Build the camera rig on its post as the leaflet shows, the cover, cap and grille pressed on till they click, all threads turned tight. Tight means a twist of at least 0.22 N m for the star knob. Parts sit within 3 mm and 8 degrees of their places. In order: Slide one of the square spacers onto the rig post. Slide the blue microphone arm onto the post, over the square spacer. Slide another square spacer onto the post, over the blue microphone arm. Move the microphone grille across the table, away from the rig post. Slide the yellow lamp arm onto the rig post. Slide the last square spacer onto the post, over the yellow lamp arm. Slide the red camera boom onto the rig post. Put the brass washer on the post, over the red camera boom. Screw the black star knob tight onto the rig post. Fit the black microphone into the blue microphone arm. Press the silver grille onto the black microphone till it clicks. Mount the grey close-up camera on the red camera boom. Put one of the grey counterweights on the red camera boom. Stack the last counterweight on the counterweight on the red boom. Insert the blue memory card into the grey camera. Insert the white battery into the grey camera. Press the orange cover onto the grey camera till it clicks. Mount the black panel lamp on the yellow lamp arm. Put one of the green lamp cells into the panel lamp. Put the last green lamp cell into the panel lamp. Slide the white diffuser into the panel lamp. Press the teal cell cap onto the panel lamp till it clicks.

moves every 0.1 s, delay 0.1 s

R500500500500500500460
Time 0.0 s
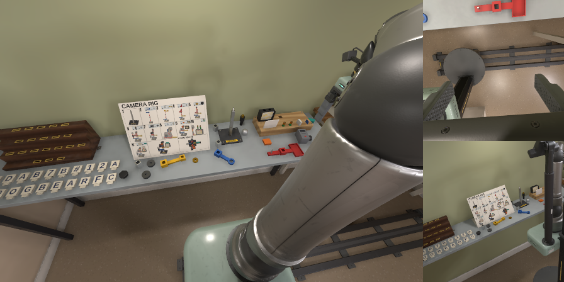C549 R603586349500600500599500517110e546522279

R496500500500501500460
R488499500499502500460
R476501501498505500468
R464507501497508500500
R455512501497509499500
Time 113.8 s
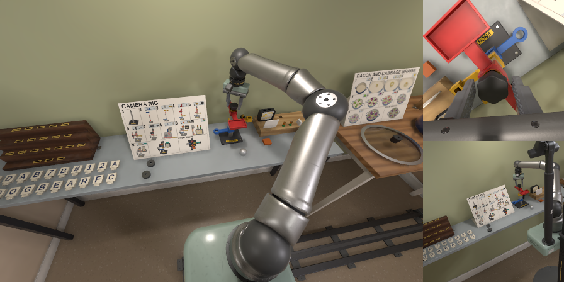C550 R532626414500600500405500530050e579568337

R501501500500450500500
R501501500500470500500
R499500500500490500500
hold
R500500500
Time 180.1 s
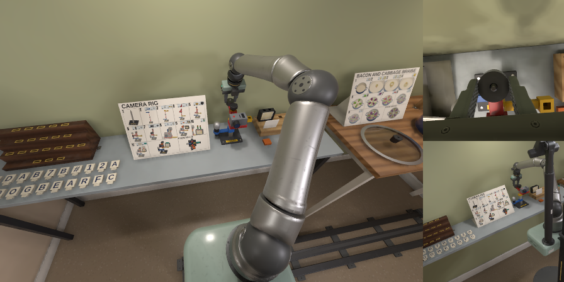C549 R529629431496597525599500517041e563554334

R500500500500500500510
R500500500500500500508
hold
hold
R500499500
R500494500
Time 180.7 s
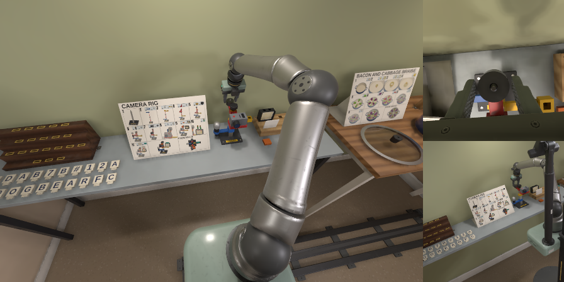C549 R529629431496597525599500517049e563554334

R500487500
R500480500
R500476500
R500478500
R500484500
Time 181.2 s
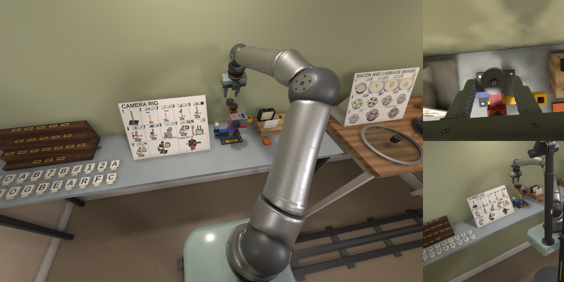C549 R529620431496597526599500516049e562551332

R500492500
hold
hold
hold
B500498500
B500491500
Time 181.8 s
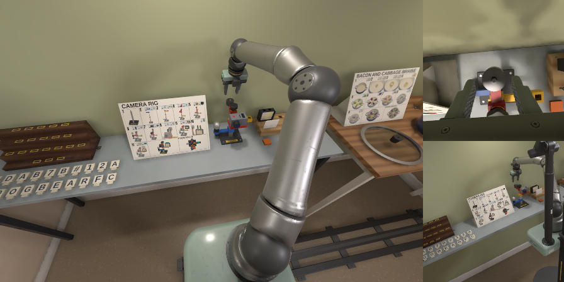C549 R529617431496597525599500517049e561550331

R500500500 B500481500
B500471500
B500463501
B500455501
B500448501
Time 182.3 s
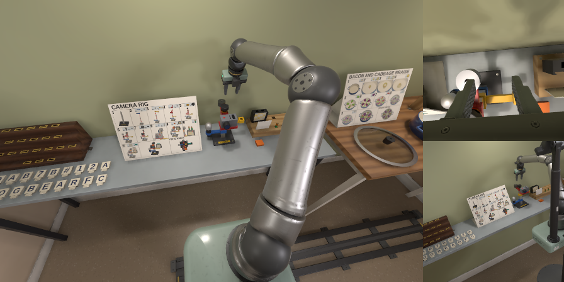C549 R529617431496597525599500517049e559550331

B500442501
B500438501
B500435500
B499433500
B499433501
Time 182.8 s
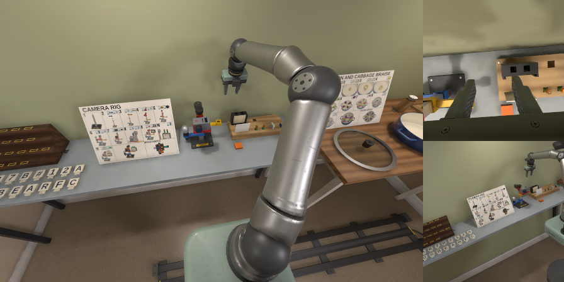C550 R529617431496597525599500517049e557550331

B500434501
B500437501
B500442501
B500447501
B499453501
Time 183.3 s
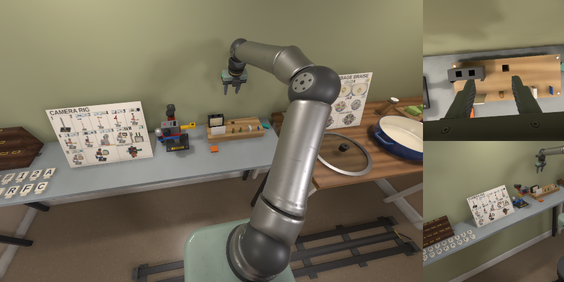C549 R529617431496597525599500517049e558550331

B499461500
B500470500
B500479500
B500489500
hold
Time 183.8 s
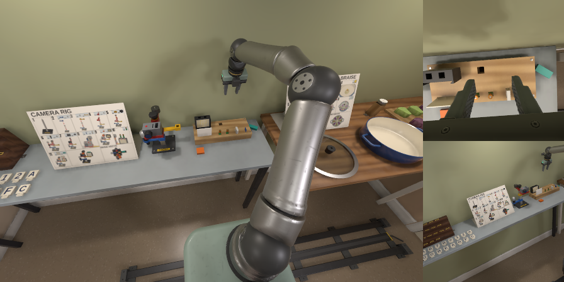C549 R529617431496597525599500517049e560551331

hold
hold
hold
hold
hold
R503499498499500500470
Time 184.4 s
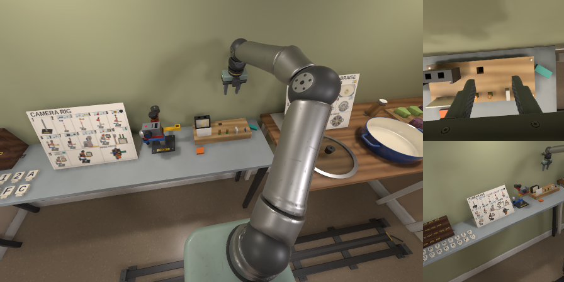C549 R529617431496597525599500517049e561550331

R506499496
R512507493498500500500
R517518489496500499500
R521530487494500499500
R523537485494500499500
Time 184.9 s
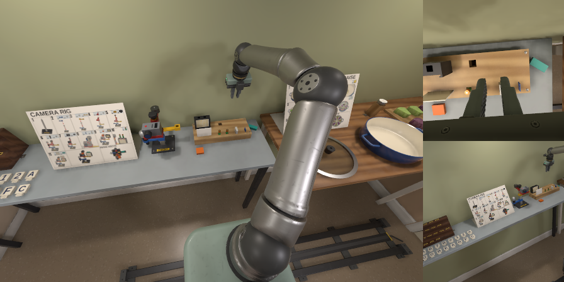C549 R535622427497598521599500517019e563550330

R524540485494500499500
R523541485493500499500e516512504
R522542485493500499500e515515506
R521542486494500499500e513515506
R518540487494500499500
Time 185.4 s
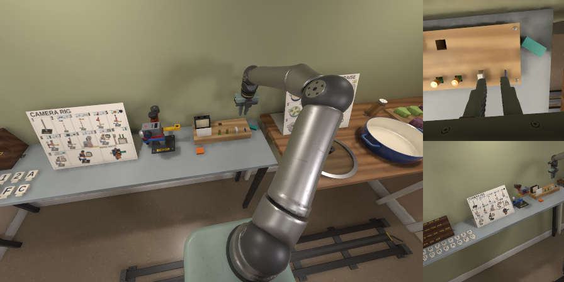C550 R548645419499600509599500517019e571555332

R515538489494500499500
R511530493496500499500
R506521496497500499500
R502511498
hold
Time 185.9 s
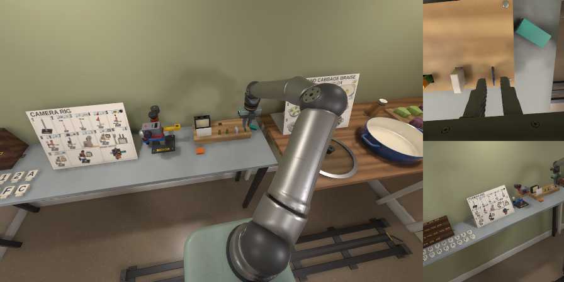C550 R554661415500600500599500517019e575563336

hold
hold
R500507500
R501513499
R501514499
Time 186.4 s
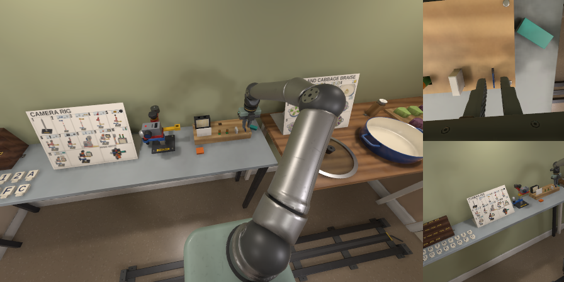C549 R554663415500600500599500517019e575564337

R500510500
R500505500
R500502500
hold
hold
R500499500500500500481
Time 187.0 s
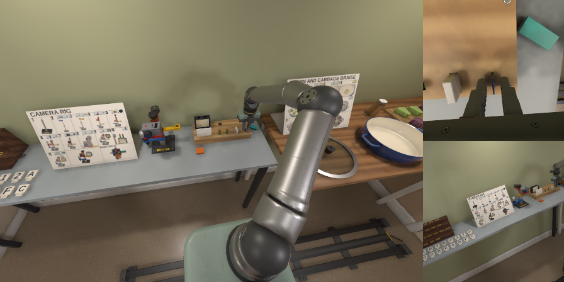C549 R554667415500600500599500517019e575566338

hold
R500500500
hold
hold
hold
R500491500
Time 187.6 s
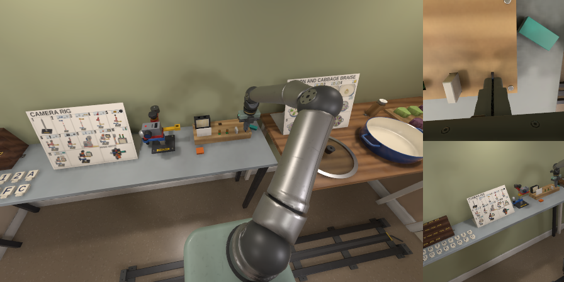C549 R554667415500600500599500517001e575566338

R499480500
R495472498e499488492
R488470496e497486491
R476468492
R464469488
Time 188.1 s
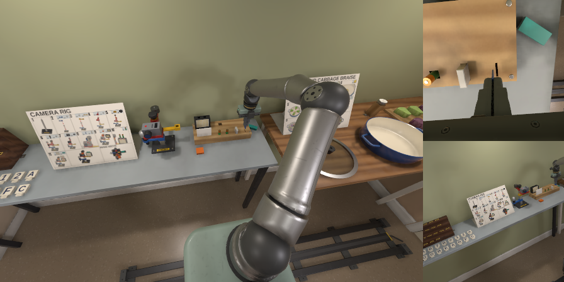C550 R551656414500600500599500517001e574560334

R458471487
R457474486
R455475485e482485493
R454477485
R454479485
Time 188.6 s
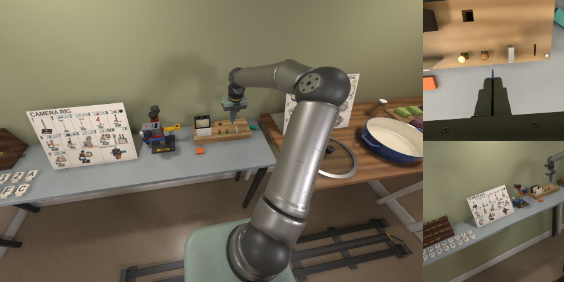C549 R529640406500600500599499517001e564549329

R453479485
R453480485
R453481485500501501500e480493498
R453481485e481495499
R453482485e479496500
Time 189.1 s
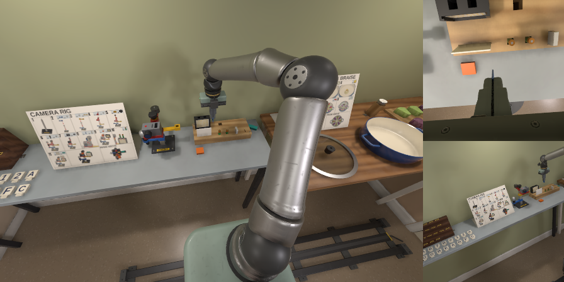C549 R503629398500600500599500516001e552543326

R451483484
R451483484
R452484484
R452485484
R452486484e475505506
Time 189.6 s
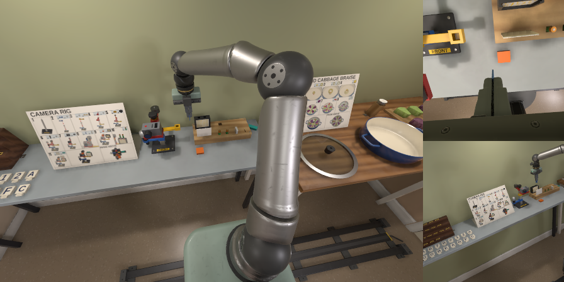C549 R476619389500600500599500516001e538541326

R451487484
R451488485
R451490484
R457494486
R465499489
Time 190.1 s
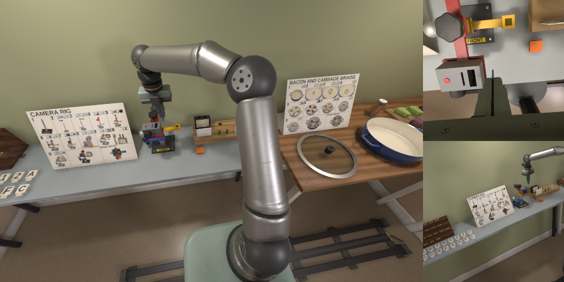C549 R449612380500600500599500516001e522544328

R479506493
R491510497
R498507500
hold
hold
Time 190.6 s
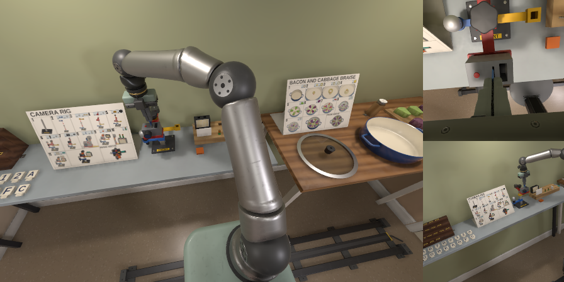C549 R438614377500600500599500516001e515547329

hold
hold
R500502499
R500504499e502502503
R501505500501500500500
R501506501
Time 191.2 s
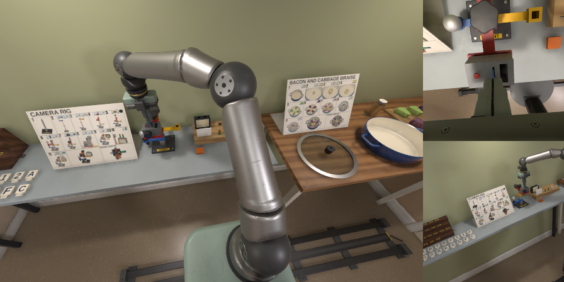C549 R438616377500600500599500516001e516548330

R500505500
R500505500
R500505500
R500505500
R500506500
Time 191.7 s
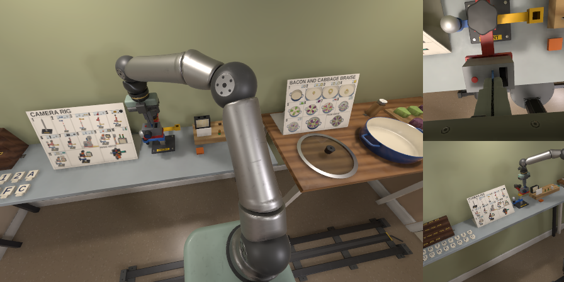C549 R439619377500600501599500516001e516548330

R500505500
R500505500
R500505500
R500505500
R500505500
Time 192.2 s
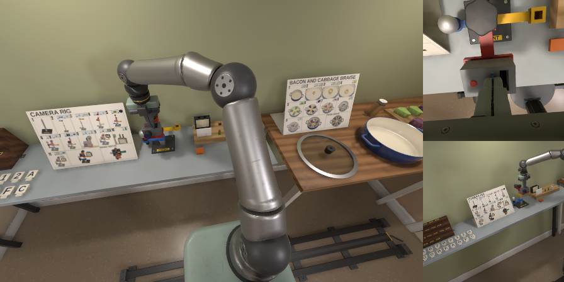C549 R439622377500600501599500516001e516548331

hold
hold
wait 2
R500501500500500500511
hold
hold
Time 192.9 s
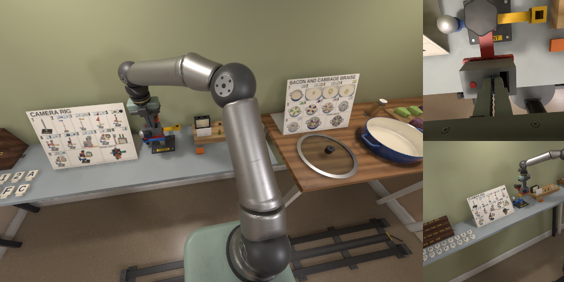C549 R439623377500600501599500516012e516549331

hold
R500494500
R500484500
R503475500500502500535
R508470503500508500500
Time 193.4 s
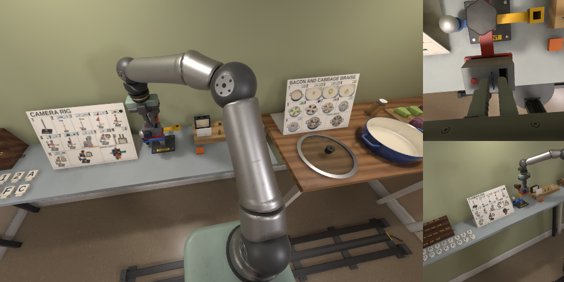C549 R439618377500600501599500515012e516548330

R519473507500512499500
R531481511500514500500e518489493
R541492515500516500500e525489494
R548501517499518500500e526490493
R549508517499519500500e525491493
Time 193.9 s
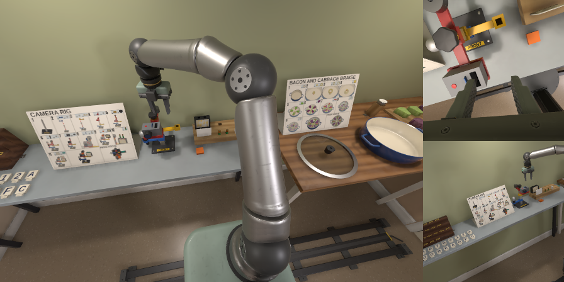C549 R454608382500600501599500490047e523542326

R549512517500519500500e523493494
R548515517500518500500
R548518516500518500500
R547519516500519500500
R546520516500519500500
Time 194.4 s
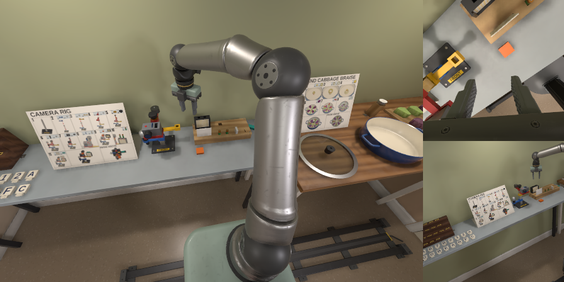C550 R482616392500600501589500455047e536538322

R546522517500518500500e517503503
R546523516500518500500e517505505
R545524516500519500500e515506506
R544525515500518500500e514507508
R543527515500518500500e513509509
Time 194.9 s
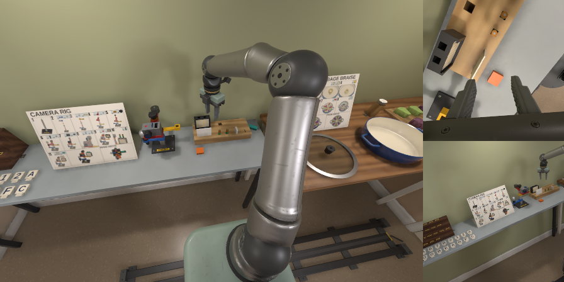C549 R507629401500600500568500426047e545540324

R543528515500519500500e513510510
R541530515500518500500e513512512
R541531514500518500500e513514513
R538533513500518500500e512516513
R534534512500518499500e511517514
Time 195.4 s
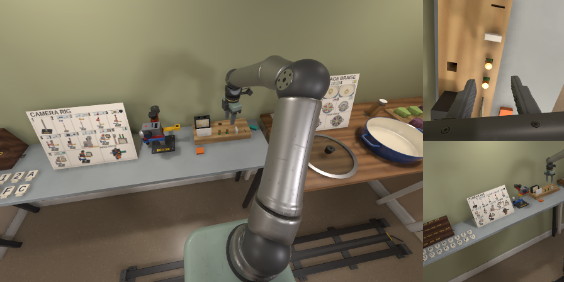C549 R530645409500600500538500407047e552546330

R526532509500515499500
R516527506501511500500
R507518503501507500500
R502508501
hold
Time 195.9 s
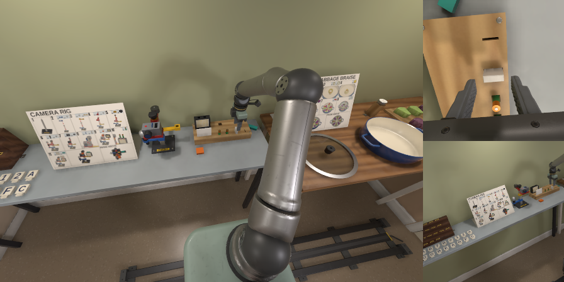C550 R540660412500600500516500401047e556554336

R500499499
hold
R500503500
R500510500
R500513499
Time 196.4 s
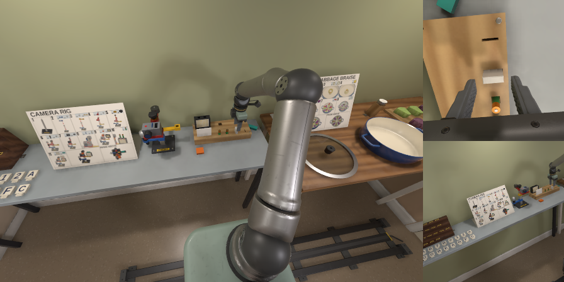C549 R540661412500600500516500401047e556554337

R500512500
R500508500
R500504500
hold
hold
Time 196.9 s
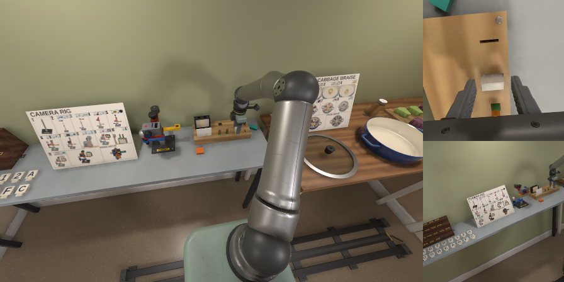C549 R540665412500600500517500401047e556556338

R500500500500500500460
R500500500500500500460
R500500500500500500462
hold
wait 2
R500492500
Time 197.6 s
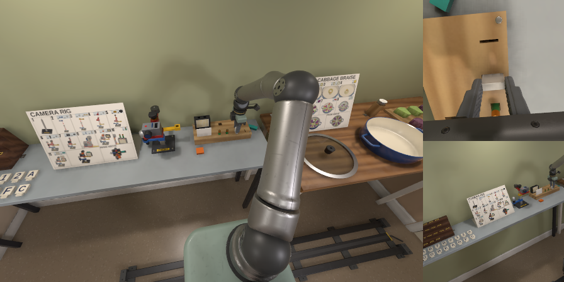C549 R540665412500600500517500401030e556556338

R500483500
R498474499
R494469498
R483466495
R472465491e489483485
